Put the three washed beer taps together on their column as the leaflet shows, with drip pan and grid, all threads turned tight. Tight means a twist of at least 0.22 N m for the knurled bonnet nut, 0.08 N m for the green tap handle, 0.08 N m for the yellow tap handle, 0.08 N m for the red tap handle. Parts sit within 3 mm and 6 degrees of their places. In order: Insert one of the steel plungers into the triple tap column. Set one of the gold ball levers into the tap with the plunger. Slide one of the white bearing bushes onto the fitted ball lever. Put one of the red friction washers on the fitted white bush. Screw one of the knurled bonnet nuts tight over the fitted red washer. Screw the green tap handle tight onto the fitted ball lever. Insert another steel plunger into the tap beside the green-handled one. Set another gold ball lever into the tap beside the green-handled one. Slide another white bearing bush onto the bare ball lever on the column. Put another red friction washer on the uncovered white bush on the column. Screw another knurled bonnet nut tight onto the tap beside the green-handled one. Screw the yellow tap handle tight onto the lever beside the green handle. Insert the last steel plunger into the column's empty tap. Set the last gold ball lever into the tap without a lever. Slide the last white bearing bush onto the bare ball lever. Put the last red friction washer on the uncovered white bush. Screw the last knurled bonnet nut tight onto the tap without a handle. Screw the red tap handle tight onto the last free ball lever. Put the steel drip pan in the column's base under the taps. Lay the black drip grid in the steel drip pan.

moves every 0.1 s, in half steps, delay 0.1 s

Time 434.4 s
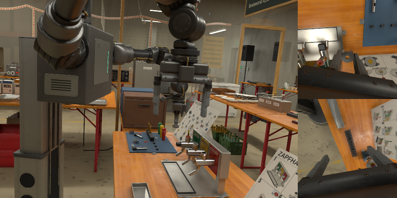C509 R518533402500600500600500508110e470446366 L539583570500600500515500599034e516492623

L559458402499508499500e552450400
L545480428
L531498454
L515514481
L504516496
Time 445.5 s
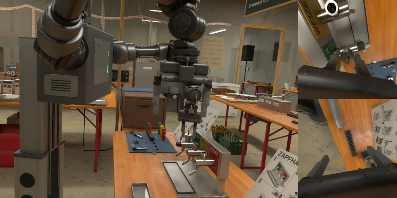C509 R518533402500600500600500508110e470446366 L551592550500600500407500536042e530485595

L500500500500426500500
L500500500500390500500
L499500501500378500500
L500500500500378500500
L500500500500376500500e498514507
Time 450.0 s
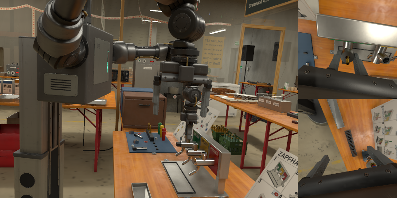C509 R518533402500600500600500508110e471446366 L551592550500600500495500400034e530487595

L500500500500624500500e500504500
L501500499500622500500
L501500499500624500500e500504500
L501500499500626500500
L501500499500624500500e500496500
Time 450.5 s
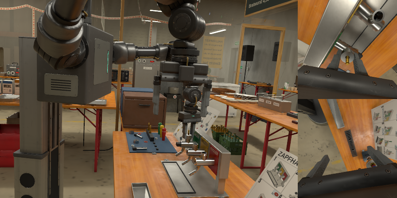C509 R518533402500600500600500508110e470446366 L551592550500600500408500460034e530487595

L501500499500622500500e500502503
L500500500500596500500
L500500500500552500500
hold
hold
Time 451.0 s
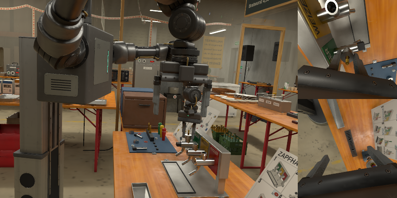C509 R518533402500600500600500508110e471446366 L551592550500600500407500536034e530486595

hold
L499500499500500500510
L499500499500500500508
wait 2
L500500500500472500500
L500500500500426500500
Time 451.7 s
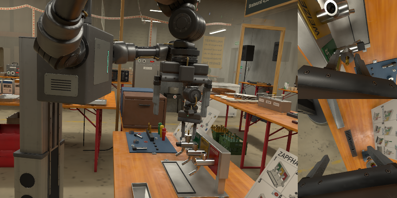C509 R518533402500600500600500508110e471446366 L551592550500600500407500536042e530486595

L501500501500390500500
L501500501500380500500
L500500500500376500500
L500500500500376500500e498516510
L499500501500376500500
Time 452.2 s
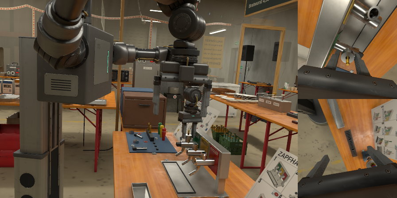C509 R518533402500600500600500508110e470446365 L551592550500600500413500451042e530492598

L500500500501376499500
L500500500501376499500
L499500499500378500500
Re499500501 L500500500500378500500e497516506
L499500501500376500500
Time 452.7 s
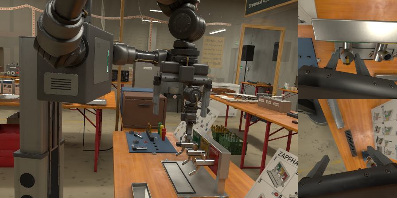C509 R518533402500600500600500508110e471446365 L551592550500600500506500400042e529497600

L500498500500378500500e501504501
L500500500500378500500e500498500
L500500500500376500500
L500498500500376500500e500498500
L499502501500376500500e504494496
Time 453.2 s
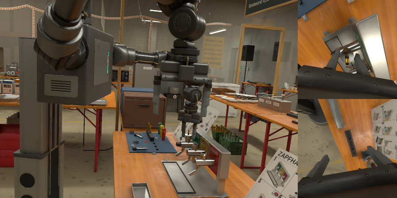C509 R518533402500600500600500508110e470446366 L551592550500600500592500460042e529499601

L500500500500378500500
L497500500500376500500e501500499
L500500500500376500500e502494496
L501498499500376500500
L499502501500378500500
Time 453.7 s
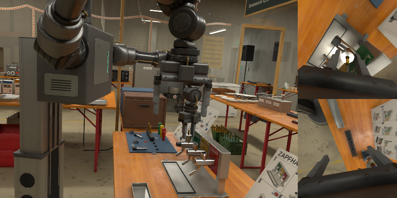C509 R518533402500600500600500508110e471446366 L551592550500600500576500565042e529498600

L499502501500404500500
L500500500500450500500
L500498500500484500492
hold
hold
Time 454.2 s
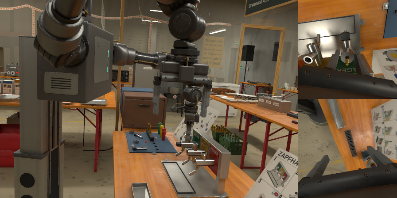C509 R518533402500600500600500508110e471445365 L551592550500600500520500598042e528501601

L499500499500502500492
hold
hold
L500500500500526500492e506474492
L500500500500574500500
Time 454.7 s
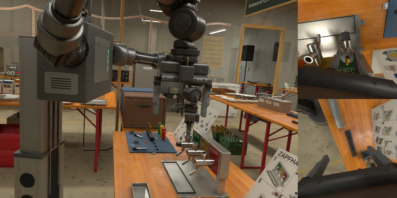C509 R518533402500600500600500508110e471445365 L551592550500600500520500598034e528501601

L500500500500610500500e506468492
L500500500500620500500
L500500500500622500500
L500500500500624500500
L500500500500624500500
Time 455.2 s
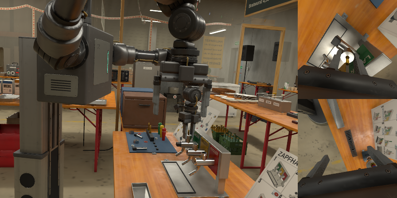C509 R518533402500600500600500508110e470446366 L551592550500600500588500547034e529494599

L500500500500622500500
L500500500500624500500
L500500500500624500500e503480486
L500500500500624500500
L500500500500622500500
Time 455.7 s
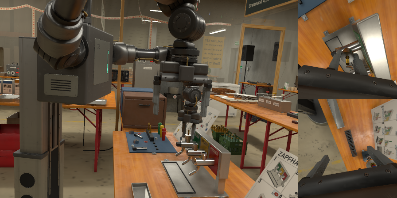C509 R518533402500600500600500508110e470446366 L551592550500600500581500441034e530490597

L500500500500624500500
L500500500500624500500
L500500500500624500500e502496493
L500500500501626499500
L500500500500622500500e500502500
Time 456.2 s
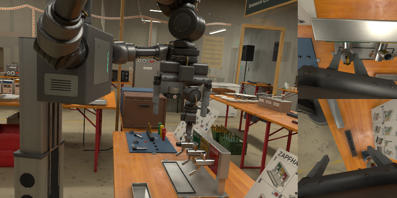C509 R518533402500600500600500508110e470446366 L551592550500600500483500401034e530487595

L500500500500624500500e500506500
L500500500500622500500
L500500500500624500500e500502500
L500500500500624500500
L500500500500624500500e500506500
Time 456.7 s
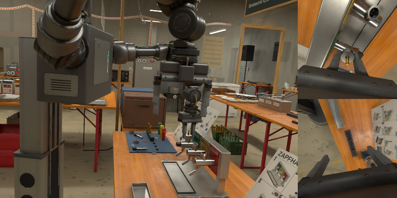C509 R518533402500600500600500508110e470446366 L551592550500600500404500471034e530487595

L500500500500598500500
L500500500500552500500
hold
hold
hold
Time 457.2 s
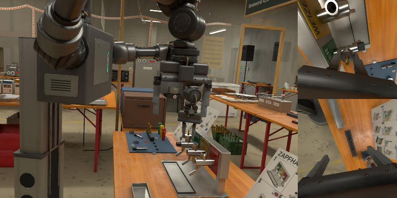C509 R518533402500600500600500508110e470446366 L551592550500600500406500535034e530487595

L500500500500502500510
L500500500500502500508
hold
hold
hold
hold
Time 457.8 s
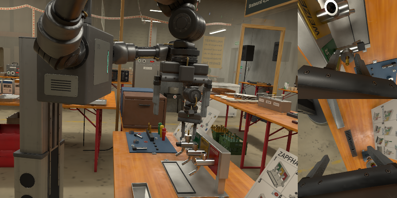C509 R518533402500600500600500508110e470446366 L551592550500600500407500536042e530487595

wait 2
L500490500
L500476500
L500454503500498500500
L497438511500494500500
L493428531500480500500
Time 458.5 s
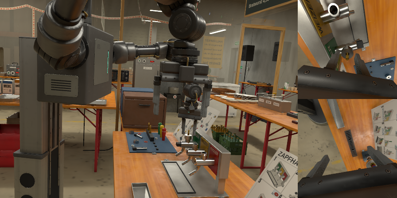C509 R518533402500600500600500508110e470446366 L551586550500600500406500535042e530483596

L487434556500466500500
L480458593500450500500
L475484619500438500500
L471508636500432500500
L473520641500432500500
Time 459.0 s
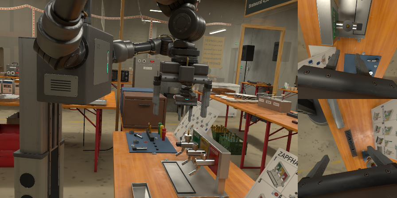C509 R518533402500600500600500508110e470446366 L547575571501600500400501495042e519476614

L471526642501432501500
L471526639501432501500
L471526639500432500500
L470526643500432500500
L470526640500432500500
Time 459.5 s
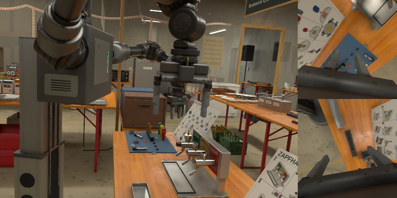C509 R518533402500600500600500508110e470446366 L539581608500600500422500438042e498484640

L470526643500432500500
L471526642501432499500
L471526642503432500500
L471524639503432500500
L473526641501432499500
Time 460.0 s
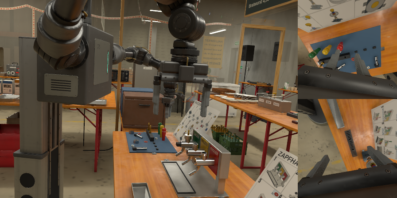C509 R518533402500600500600500508110e470446366 L531588645500600500472500404042e478492652

L473530641501432499500
L473532638501432501500
L479536621503440500500
L484540597501452499500
L492536562501470499500
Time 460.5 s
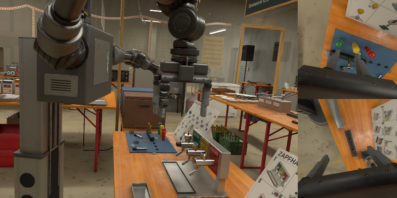C509 R518533402500600500600500508110e470446366 L524597679500600500530500405042e476498653

L498526530501486499500
L503514509503496500500
hold
hold
hold
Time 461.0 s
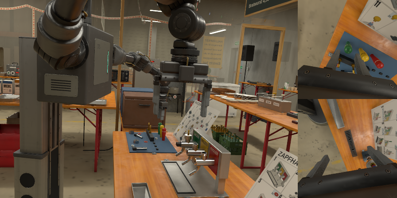C509 R518533402500600500600500508110e470446366 L523601686500600500540500408042e480502651

hold
hold
L501500499
hold
L501500499
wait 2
L500510500
L500522497
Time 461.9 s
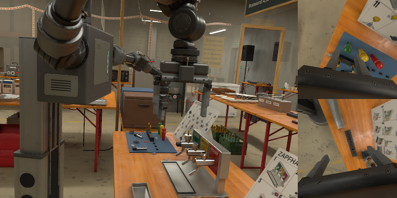C509 R518533402500600500600500508110e470446366 L524602685500600500539500408042e480502651

L500538497
L501550499
L501550499
L501542499
L500526500
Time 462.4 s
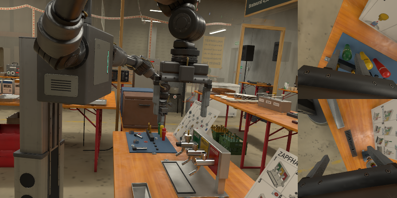C509 R518533402500600500600500508110e470446366 L524612685500600500539500408042e484508648

L500514500
hold
hold
hold
L500500500500500500492
hold
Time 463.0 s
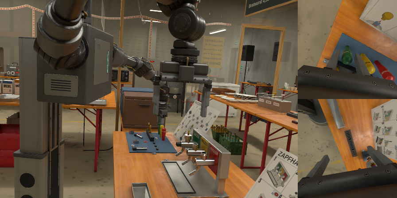C509 R518533402500600500600500508110e470446366 L524615685500600500539500408042e485511647

hold
L500500500500500500492
hold
L500500500500500500492
hold
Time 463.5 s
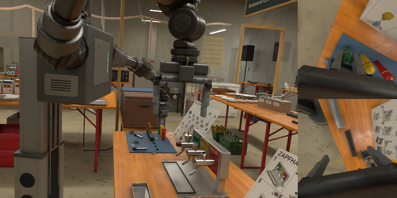C509 R518533402500600500600500508110e470446366 L524615685500600500540500408027e485511647

L500500500500500500492
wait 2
L499488499
L499476499
L503456497499496499500
L509440489500492500500
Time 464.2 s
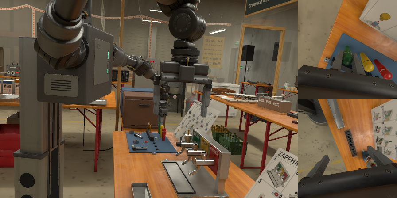C509 R518533402500600500600500508110e470446366 L524612685500600500540500408025e484509648

L527434467500478500500
L550436442500462500500
L572442419499444501500
L583446404499434501500
L577448392500430500500
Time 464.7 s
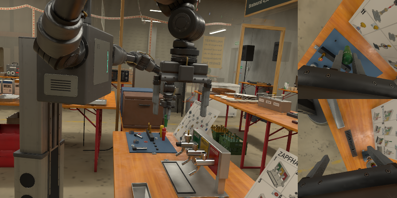C509 R518533402500600500600500508110e470446366 L535596672500600500567500426025e483501649

L563452386500432500500
L542454376500430500500
Re500498500 L523458369499430501500e517478489
Re499498499 L510460365497430500500e519464488
Re501500501 L508460362497430500500e529458481
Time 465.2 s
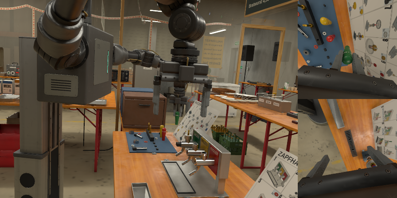C509 R518533402500600500600500508110e470446366 L548584640501600501598500479025e490496646

L503462360499428501500e538460473
L503462360499430501500e546462465
L503462360499430501500e554462455
L503462357499428501500e561454443
L503462357499428501500e565454431
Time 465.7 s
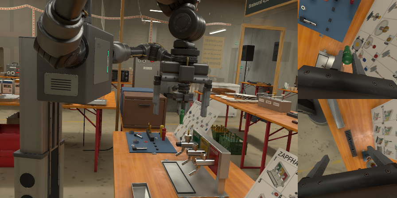C509 R518533402500600500600500508110e471446366 L549574604501600501591499541025e500486638

L503462360499430501500e563452424
L503462360499430501500e562458417
L505460359497428500500e560454406
L505466364497430500500e554460403
L506472377499436501500e547472407
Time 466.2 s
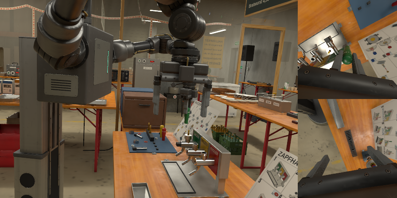C509 R518533402500600500600500508110e470446366 L550564568501600501549499587025e517474617

L503490404499452501500e536492428
L501508436500468500500
L502518470499484499500
L502518493
hold
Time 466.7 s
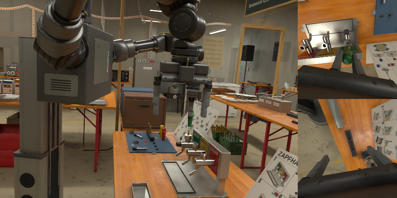C509 R518533402500600500600500508110e470446366 L551564550500600500519500598025e526472600

hold
hold
hold
L500500500
hold
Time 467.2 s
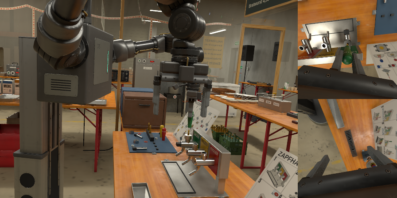C509 R518533402500600500600500508110e470446366 L551565550500600500519500598025e526473601

L499500501
L499500501
hold
hold
L500504500
L499508501
